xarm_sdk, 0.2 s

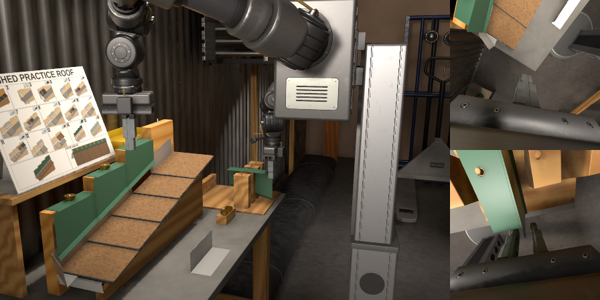R 252 -498 126, 0 0 -100, -7 -100 0, 22. L 441 300 415, 0 0 -100, -97 -26 0, 0. Base. Camera -54 1236 652, 27 -93 -24, -96 -27 -1
right.set_servo_cartesian([252.1, -497.5, 126.1, 179.9, 0.1, -3.9])
right.set_gripper_position(171)
left.set_servo_cartesian([440.7, 299.6, 415.3, -179.8, 0.0, -75.0])
left.set_gripper_position(0)
base.move(0.0, 0.0, 0.0)

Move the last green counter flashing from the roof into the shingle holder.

right.set_servo_cartesian([252.3, -497.6, 132.9, 179.9, 0.1, -3.9])
left.set_servo_cartesian([440.6, 299.7, 415.3, -179.8, 0.0, -75.0])
base.move(0.2, 0.0, 0.0)
